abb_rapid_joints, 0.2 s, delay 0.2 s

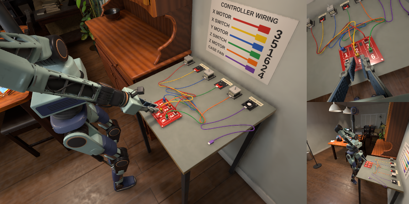R joints 106 57 48 144 -13 -12 -64, 349 -196 896, 64 13 -76, 5 -99 -12, 18. Torso joints 430. Base. Camera 227 -716 1507, 16 66 -73, 92 -36 -12
MoveAbsJ [106.3,56.6,47.6,143.5,-13.4,-12.0,-63.6], vmax, fine, tool0;
g_MoveTo 18.2;
Set_torso [430.3];
Set_base [0.0,0.0,0.0];

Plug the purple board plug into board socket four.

MoveAbsJ [92.3,36.1,44.8,138.4,2.9,5.4,-50.0], vmax, fine, tool0;
Set_base [0.0,-0.1,0.0];
